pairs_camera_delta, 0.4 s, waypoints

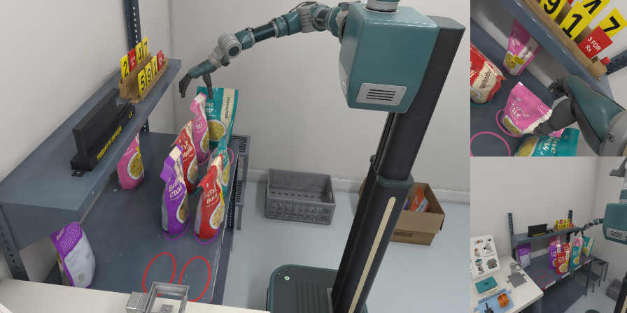R -144 -233 1398, -11 83 54, -99 -6 -12, 90, tips 15 -5 125, 21 100 125, 4 99 125, -13 99 122, -28 100 105. Base. Camera 850, 5 -83 -55

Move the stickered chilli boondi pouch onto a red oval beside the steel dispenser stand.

position x=+1 y=-19 z=-13 rotation rx=-0.1 ry=+0.0 rz=-0.1 grip=-1 thumb thumb_x=+0 thumb_y=+0 thumb_z=+0 index index_x=+0 index_y=-1 index_z=+0 middle middle_x=+0 middle_y=+0 middle_z=+0 ring ring_x=+0 ring_y=+0 ring_z=+0 little little_x=+0 little_y=+0 little_z=+0 | base forward=+0 left=+0 turn_left=+0.0
